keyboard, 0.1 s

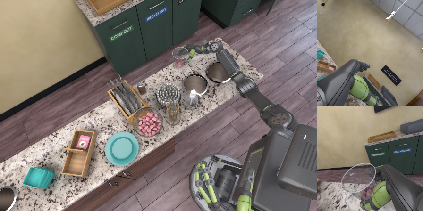R 80 958 762, -70 61 -38, -48 0 88, 72, tips 15 2 124, 21 91 125, 4 89 125, -12 89 122, -27 90 109. L 129 473 41, 11 2 99, 98 17 -12, 96, tips 15 12 123, 21 -106 124, 4 -106 125, -13 -107 122, -28 -104 102. Camera 1019, -6 91 41, 100 7 0

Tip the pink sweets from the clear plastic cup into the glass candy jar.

R> x3 middle 0 -2 0 ring 0 -2 0
